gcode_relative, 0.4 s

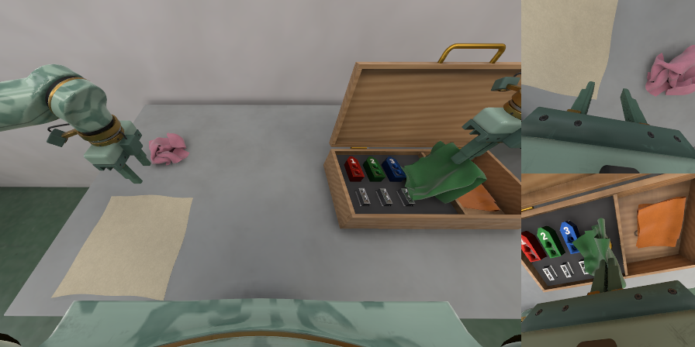R 429 -475 180, -1 0 -100, 2 -100 0, 3. L 433 319 122, 0 0 -100, 100 -1 0, 48. Base. Head 0 54. Camera 159 0 492, 58 0 -81, 0 -100 0

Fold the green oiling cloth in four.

T1 G91 G1 X-0.1 Y-43.8 Z-27.9 A0.0 B0.0 C0.0 S5.6
